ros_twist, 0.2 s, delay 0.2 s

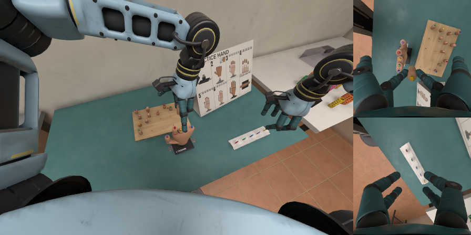R 390 -319 201, 0 0 -100, 100 -4 0, 45, tips 19 -31 131, 19 31 131, -19 31 131, -19 -31 131. L 368 36 247, -14 21 -97, 80 60 1, 112, tips 19 84 122, 19 -84 122, -19 -15 131, -19 15 132. Base. Camera 123 5 568, 55 6 -83, 10 -99 0

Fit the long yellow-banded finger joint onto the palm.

right_twist: {linear: {x: 0.000, y: 0.000, z: 0.000}, angular: {x: 0.00, y: 0.00, z: 0.00}}
right_gripper: {position: 0.045}
right_thumb: {thumb_x: 0.000, thumb_y: 0.000, thumb_z: 0.000}
right_index: {index_x: 0.000, index_y: 0.000, index_z: 0.000}
right_middle: {middle_x: 0.000, middle_y: 0.000, middle_z: 0.000}
right_ring: {ring_x: 0.000, ring_y: 0.000, ring_z: 0.000}
left_twist: {linear: {x: -0.012, y: -0.006, z: -0.073}, angular: {x: 0.00, y: 0.00, z: 0.00}}
left_gripper: {position: 0.112}
left_thumb: {thumb_x: 0.000, thumb_y: 0.000, thumb_z: 0.000}
left_index: {index_x: 0.000, index_y: 0.000, index_z: 0.000}
left_middle: {middle_x: 0.000, middle_y: 0.000, middle_z: 0.000}
left_ring: {ring_x: 0.000, ring_y: 0.000, ring_z: 0.000}
cmd_vel: {linear: {x: 0.000, y: 0.000}, angular: {z: 0.00}}
